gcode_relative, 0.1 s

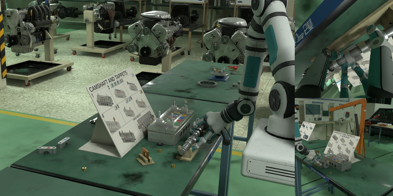R 432 -261 49, 77 1 -63, 63 1 77, 15, tips 0 -17 145, 89 -29 145, 6 13 145, -7 13 145, -90 -29 145. Base. Camera 7 1275 674, 37 -88 -29, -92 -39 3

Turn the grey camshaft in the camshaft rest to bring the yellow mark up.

G91 G1 X0.0 Y0.0 Z0.0 A0.0 B0.0 C0.0 S0.6
M100 (thumb) 0.0 -7.5 6.4
M100 (middle) -7.0 10.0 4.0
M100 (ring) 4.0 6.0 2.0
